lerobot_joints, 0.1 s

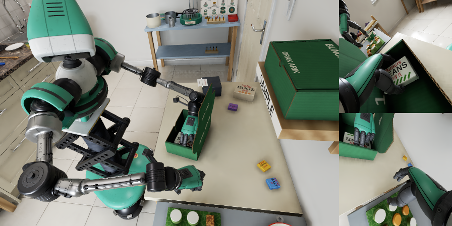R joints 84 63 -69 79 100 -62 -32, 608 -334 128, -1 0 -100, 74 68 -1, 62, tips 15 8 125, 23 85 125, 6 85 125, -10 40 66, -21 39 59. L joints 70 5 -51 54 83 -79 -68, 564 -68 36, -2 -10 -100, 20 97 -10, 69, tips 15 -4 124, 23 -88 125, 6 -88 125, -10 -42 56, -22 -42 51. Torso joints 191. Base. Camera 681 -636 784, -23 69 -69, 97 20 -11
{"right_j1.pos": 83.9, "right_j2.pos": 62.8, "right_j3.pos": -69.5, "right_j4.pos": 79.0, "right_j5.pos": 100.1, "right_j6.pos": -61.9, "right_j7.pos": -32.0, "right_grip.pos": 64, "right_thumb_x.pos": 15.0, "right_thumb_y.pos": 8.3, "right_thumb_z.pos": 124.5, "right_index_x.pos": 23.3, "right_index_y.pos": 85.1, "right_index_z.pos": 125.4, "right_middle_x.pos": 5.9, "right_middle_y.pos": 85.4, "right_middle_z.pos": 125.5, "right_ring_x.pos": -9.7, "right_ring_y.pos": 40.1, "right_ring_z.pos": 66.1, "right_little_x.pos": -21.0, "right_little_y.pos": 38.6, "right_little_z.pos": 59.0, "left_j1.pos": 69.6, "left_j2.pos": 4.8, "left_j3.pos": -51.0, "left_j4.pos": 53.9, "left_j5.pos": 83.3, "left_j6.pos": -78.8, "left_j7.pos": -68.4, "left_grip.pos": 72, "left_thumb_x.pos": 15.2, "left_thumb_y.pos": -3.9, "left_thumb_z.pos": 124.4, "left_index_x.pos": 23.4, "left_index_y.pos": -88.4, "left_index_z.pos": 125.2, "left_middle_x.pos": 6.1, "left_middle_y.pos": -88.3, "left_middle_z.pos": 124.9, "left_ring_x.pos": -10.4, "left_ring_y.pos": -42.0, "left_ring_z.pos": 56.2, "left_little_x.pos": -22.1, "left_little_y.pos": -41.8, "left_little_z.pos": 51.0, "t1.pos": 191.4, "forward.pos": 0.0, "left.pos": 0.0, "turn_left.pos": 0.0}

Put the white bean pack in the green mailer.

{"right_j1.pos": 83.9, "right_j2.pos": 62.8, "right_j3.pos": -69.5, "right_j4.pos": 79.0, "right_j5.pos": 100.1, "right_j6.pos": -61.9, "right_j7.pos": -32.0, "right_grip.pos": 65, "right_thumb_x.pos": 15.1, "right_thumb_y.pos": 7.6, "right_thumb_z.pos": 124.4, "right_index_x.pos": 23.4, "right_index_y.pos": 85.1, "right_index_z.pos": 126.0, "right_middle_x.pos": 5.9, "right_middle_y.pos": 85.6, "right_middle_z.pos": 125.5, "right_ring_x.pos": -9.8, "right_ring_y.pos": 40.0, "right_ring_z.pos": 66.1, "right_little_x.pos": -20.9, "right_little_y.pos": 38.4, "right_little_z.pos": 58.2, "left_j1.pos": 68.7, "left_j2.pos": 4.3, "left_j3.pos": -51.1, "left_j4.pos": 52.2, "left_j5.pos": 82.9, "left_j6.pos": -77.7, "left_j7.pos": -70.3, "left_grip.pos": 57, "left_thumb_x.pos": 15.2, "left_thumb_y.pos": -20.1, "left_thumb_z.pos": 124.2, "left_index_x.pos": 22.8, "left_index_y.pos": -80.9, "left_index_z.pos": 125.3, "left_middle_x.pos": 6.1, "left_middle_y.pos": -80.8, "left_middle_z.pos": 124.1, "left_ring_x.pos": -10.2, "left_ring_y.pos": -41.9, "left_ring_z.pos": 56.5, "left_little_x.pos": -21.5, "left_little_y.pos": -41.4, "left_little_z.pos": 51.2, "t1.pos": 191.4, "forward.pos": 0.0, "left.pos": 0.0, "turn_left.pos": 0.0}
